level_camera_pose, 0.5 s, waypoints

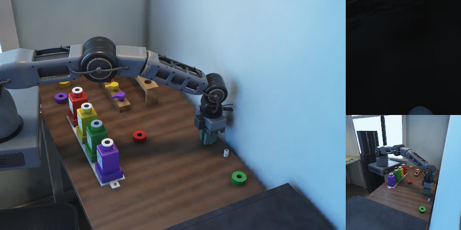R 154 943 1090, 0 100 0, 45 0 -89, 13. Base. Camera 1728, 3 62 79, 100 -5 0
R539736522500600500545500411013 B500500500

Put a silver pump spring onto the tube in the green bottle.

R529721520500600500545499411010
